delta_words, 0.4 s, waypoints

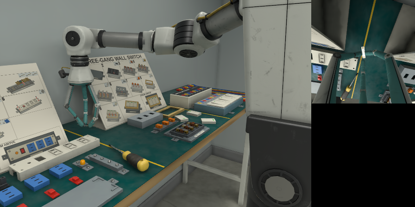R -251 303 818, 0 100 0, 80 0 60, 17, tips 0 -9 199, 10 6 199, -21 12 199. Base. Camera 359, 0 27 96, 100 -1 0

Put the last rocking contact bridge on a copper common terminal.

R right 37 up 3 near 27 tipaway 0 close 15t500507498i494491497m500500500 B500500500
